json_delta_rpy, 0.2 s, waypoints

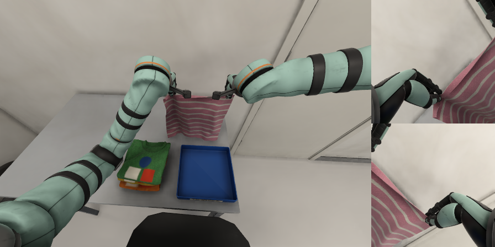R 528 -110 280, 26 0 -97, 97 -1 26, 0, tips 13 37 104, 20 42 106, 4 35 104. L 530 90 280, 26 1 -97, -97 0 -26, 0, tips 13 -33 104, 21 -40 105, 4 -40 105. Base. Camera 124 6 595, 64 6 -77, 8 -100 -1

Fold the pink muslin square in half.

{"right": {"position": {"x": 0.1, "y": -0.1, "z": 0.0}, "thumb": {"thumb_x": 0.6, "thumb_y": 13.9, "thumb_z": -5.7}, "index": {"index_x": -3.3, "index_y": -11.0, "index_z": -5.0}, "middle": {"middle_x": 0.8, "middle_y": -1.7, "middle_z": -1.0}}, "left": {"thumb": {"thumb_x": 1.1, "thumb_y": -13.4, "thumb_z": -5.2}, "index": {"index_x": -4.1, "index_y": 9.3, "index_z": -4.3}, "middle": {"middle_x": 0.2, "middle_y": 4.4, "middle_z": -2.1}}, "base": {"forward": 0.1, "left": -0.2, "turn_left": 0.0}}
